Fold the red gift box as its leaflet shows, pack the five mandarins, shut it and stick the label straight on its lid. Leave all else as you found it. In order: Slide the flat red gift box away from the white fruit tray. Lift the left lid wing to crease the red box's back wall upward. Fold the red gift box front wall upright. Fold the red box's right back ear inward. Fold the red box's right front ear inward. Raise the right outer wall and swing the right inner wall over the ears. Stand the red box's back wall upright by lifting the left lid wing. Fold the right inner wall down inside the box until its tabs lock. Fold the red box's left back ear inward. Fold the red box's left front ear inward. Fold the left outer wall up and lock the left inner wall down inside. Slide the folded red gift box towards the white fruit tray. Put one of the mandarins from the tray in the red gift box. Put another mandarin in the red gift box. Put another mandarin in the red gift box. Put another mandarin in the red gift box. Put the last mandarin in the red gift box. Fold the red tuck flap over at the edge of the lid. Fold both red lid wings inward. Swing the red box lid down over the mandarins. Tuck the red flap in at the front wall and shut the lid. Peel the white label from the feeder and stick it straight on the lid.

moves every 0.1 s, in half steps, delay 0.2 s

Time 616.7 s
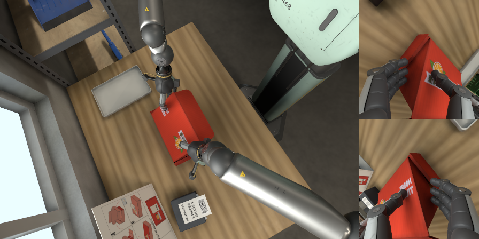C573 R464697326492593463519538591049t500465645i523532646m500532647r477533647e464593418 L490697273466593516417462541048t500535645i523469646m500469647r477466647e570599223

hold
Rt500501500i500503500m500503500r500498500 L504498497t500497500m500501500r500504500
R498502499503500499500t500496500i500506500m500506500r500503500 L509492491500498500500t500498500m500499500
R494504494508500498500t500492500i500509500m500509500r500508500 L515480485499494497500t500499500i500499500r500502500
R488508489515500497500t500488500i500510500m500510500r500511500 L523460483499482490500i500499500m500499500r500500499e503468495
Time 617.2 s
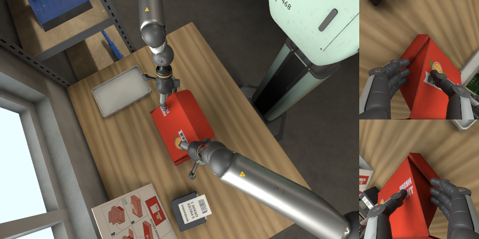C573 R464697326492593463519538591050t500465645i523533646m500533647r477533647e464593418 L490697273466593516417462541044t500533645i523471646m500472647r477466647e571598222

R484512484520500497500t500488500r500511500 L532442483497470485500t500502500i500497500m500497500r500496500
R480514482523500496500t500490499r500508500 L537428491496456477500t500506500i500494500m500493500r500493500
R480516482523500495500t500493499r500504500 L536422501495446472500t500509500i500491500m500490500r500490500
R479514484523500495500r500499500 L525432516495446472500t500512500i500489500m500488500r500489500
R482514488521500495500t500499500i500499500m500499500r500499500 L507452536497452476500t500512500i500488500m500488500r500489500e429452541
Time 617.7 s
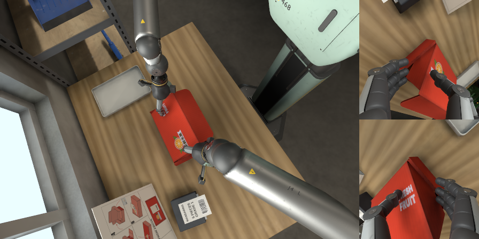C573 R460701323495598478520522595074t500452645i523543646m500543647r477546647e463592401 L498683269475597506405475517050t500535645i523467646m500467647r477464647e568588222

R489510491514498499500t500507501i500497500m500497500r500497500 L486474563500452475500r500493500e406442562
R496504495510498499500t500510501r500497500 L470490584503452474500t500505500r500497500e390444588
R498502499i500497500 L458498600504454477500e395464595
Rt500509500m500498500r500496500 L455502606503460481500r500501500e406486599
Rt500509500i500497500m500497500r500495500 L457512599504472489500e423496594
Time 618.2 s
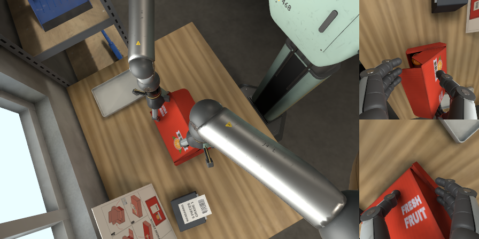C573 R456703319499600492519508598072t500452645i523541646m500541647r477547647e464592389 L496675283498600500404498472075t500547645i523454647m500454647r477453647e545575241

L463522584503486495500
Rt500507500i500499500m500499500 L477534558501494498500
Rt500505500 L491546534t500499500i500502500m500502500r500501500
Rr500496500 L498546515497500510500t500500499i500501500m500500499r500499500
Rt500504500i500501500m500501500 L504542505492502518500t500497500i500502500m500502500r500502500
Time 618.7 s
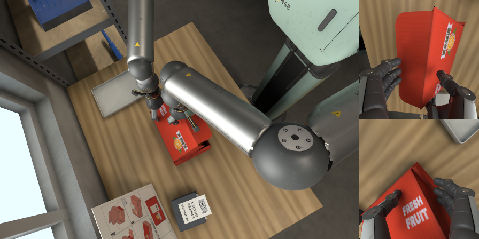C573 R456703319499600492519508598068t500453645i523539646m500539647r477546646e464593389 L486682305506600502411507455075t500547645i523454646m500454647r477454647e530579259

Rt500503500r500497500 L506534501488500525500t500494500i500503500m500503500r500503500
L505528498483500532500
Rt500502500m500501500r500498500 L504522497482500533500t500495500i500505500m500504500r500504500
Ri500501500 L501518498483500534500t500496500i500506500m500505500r500505500
L500516496484500532500t500496500i500506500m500505500r500505500
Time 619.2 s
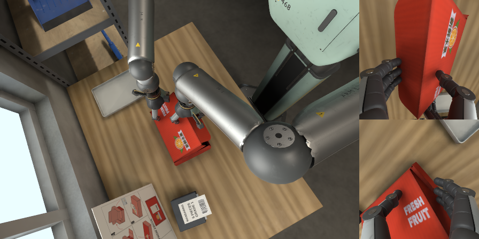C573 R456704320499600493519508598067t500454645i523539646m500539647r477545647e464593389 L486691307485599492412483456070t500543645i523456646m500456646r477455647e530583259

L500514496484500530500t500496500i500505500m500505500r500505500
L499514497485500528500t500495500i500504500m500504500r500504500
L497510496486500526500t500495500i500504500m500504500r500504500
L499508497488500521500t500495500i500504500m500504500r500504500e487512527
L499506497492500514500t500495500i500504500m500504500r500504500e490506522
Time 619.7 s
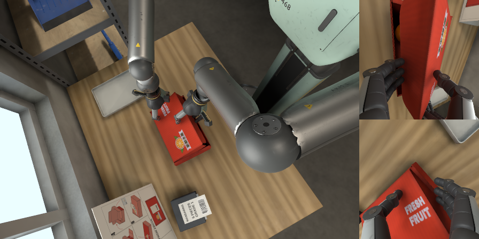C573 R456704320499600493519507598067t500455645i523540646m500540647r477544647e464593388 L485695306459589479421454460059t500539645i523462646m500461646r477461647e527586265

L499504497495500509500t500495499i500504500m500504500r500504500
Rt500499500i500504500m500504500r500499500 Lt500495499i500504500m500504500
Lt500495499i500504500r500504500
Lm500503500
Lt500495500m500503500
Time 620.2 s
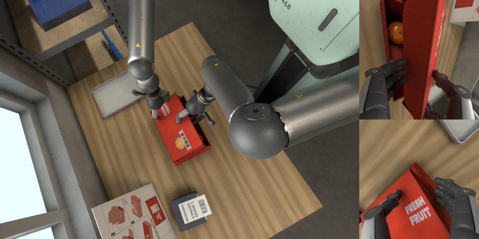C573 R456704320499600493519507598068t500455645i523541646m500541647r477544647e464593388 L485696306451584475425445462052t500535645i523466646m500465646r477464647e525587268

hold
hold
L504504497498500504500
R504500502 L507508499497500505500
R504502502 L511514501497500505500
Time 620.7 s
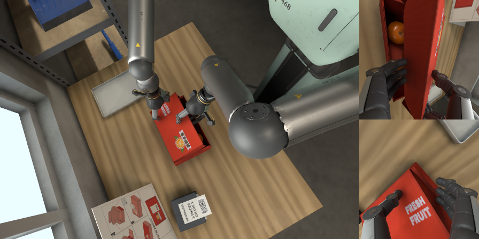C573 R456704320499600493519507598071t500455645i523544646m500544647r477544647e464593388 L485696306450583475426444463051t500535645i523466646m500466646r477465647e525588269

R506502501 L512520502496500507500
R506502501 L512520502
R506502501 L514520503500500500500
R506502501 L512518502504500493500
R506502501 L511518501505500487500
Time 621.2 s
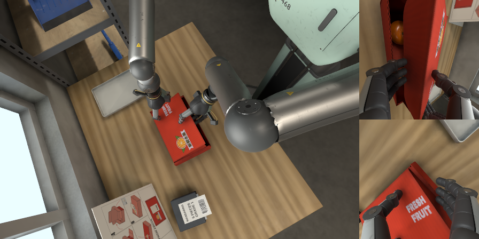C573 R457705320499600493520507598071t500455645i523544646m500544647r477544647e464593389 L487700307446580473428440464051t500535645i523466646m500466646r477466647e524592272

R505494503 L509514500507500483500
R503484504500502500500 L508510502510500482500t500496499i500502500m500502500r500501500
R497464510500506500500 L508506502511500481500t500499500i500501500m500501500
R492448518499512497500t500502500i500498500m500498500r500498500 L511504501512500479500t500501500i500499500m500499500r500499500
R488436530499530493500t500506500i500495500m500495500r500495500 L512504502514500474500
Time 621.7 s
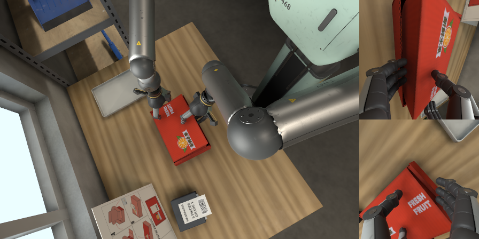C573 R457701322499600493522507597071t500455645i523544646m500544647r477544647e464591391 L489704308458589479421454460052t500536645i523466646m500466647r477466647e526592267

R486434538497546489500t500509500i500491500m500491500r500492500 L513506505515500469500
R487436543496560486500t500511500i500489500m500489500r500489500 L515508506515500469500t500499500i500499500m500499500r500498500
R487440548497568485500t500512500i500488500m500488500r500488500e500478562 L515510506515500472500t500500499i500497500m500497500r500497500
R489446544497564485500t500503500i500499500m500499500r500498500e503486557 L513512505514500475500t500504500i500494500m500494500r500493500
R490452538496556486500i500499500m500499500r500499500e505490553 L511514504511500481500t500507500i500491500m500491500r500491500
